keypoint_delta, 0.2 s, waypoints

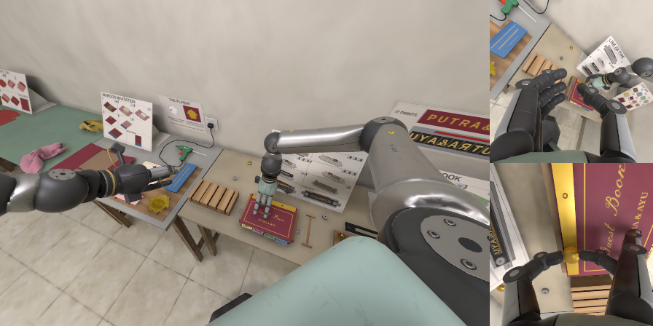R 97 681 422, 0 100 -2, -37 -2 -93, 21, tips 0 -21 128, 23 88 141, 0 18 130, -23 87 141. L -227 396 332, 43 60 67, 84 -55 -5, 16, tips 0 18 144, 23 -16 147, 0 -16 147, -23 -16 146. Base. Head -26 46. Camera 757, 0 72 69, 100 0 0

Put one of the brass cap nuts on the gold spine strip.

R500503500494499486505500514t500502499i500504498m500496498r500504498 L500500500503497499496502500t500501500i500500500m500499500r500500500 B500500500 E501500
